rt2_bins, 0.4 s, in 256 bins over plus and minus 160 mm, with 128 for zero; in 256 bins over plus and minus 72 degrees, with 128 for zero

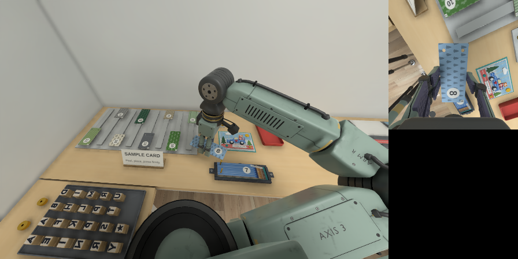R 517 -124 931, 1 0 -100, 77 -64 1, 55. Base. Head -11 47. Camera 234 -15 1335, 67 -13 -73, -19 -98 0

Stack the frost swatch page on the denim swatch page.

0 87 59 106 128 128 157 155 128 128 128 128 128
